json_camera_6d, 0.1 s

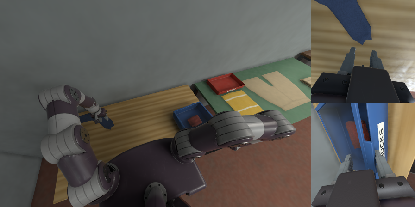R 379 196 793, -27 -11 96, 28 94 19, 55. L -408 125 821, 0 57 82, 98 -15 10, 38. Base. Camera 886, 0 -56 -83
{"right": {"position": [0.379, 0.196, 0.793], "rotation": [0.921, -0.317, 0.227, 0.278, 0.942, 0.187], "gripper": 0.055}, "left": {"position": [-0.408, 0.125, 0.821], "rotation": [-0.183, -0.810, 0.557, 0.983, -0.151, 0.105], "gripper": 0.038}, "base": [0.000, 0.000, 0.000]}

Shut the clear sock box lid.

{"right": {"position": [0.378, 0.199, 0.798], "rotation": [0.922, -0.315, 0.226, 0.277, 0.943, 0.184], "gripper": 0.055}, "left": {"position": [-0.408, 0.125, 0.821], "rotation": [-0.183, -0.810, 0.558, 0.983, -0.151, 0.103], "gripper": 0.038}, "base": [0.000, 0.000, 0.000]}
